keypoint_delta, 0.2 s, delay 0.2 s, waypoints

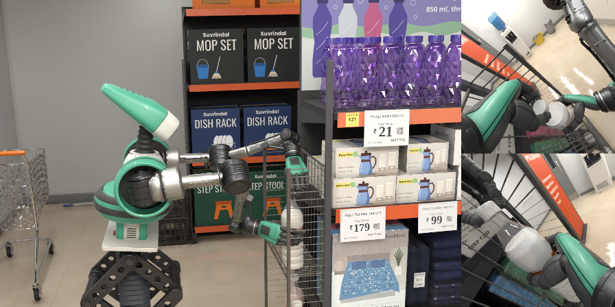R 225 686 1806, 90 21 38, 39 1 -92, 60, tips 16 14 124, 21 92 127, 4 87 126, -12 88 122, -28 89 109. L 212 544 1797, 1 100 -2, -7 2 100, 26, tips 26 -26 124, 19 -70 126, 2 -64 125, -12 -61 122, -27 -63 109. Camera 832, -1 21 98, 100 2 0

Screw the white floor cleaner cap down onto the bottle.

R502500501497500505501502497t500493500i500505499m500507500r500507500l500506498 L476462525519504476537488464t496506500i501494500m501492500r500490500l500491500
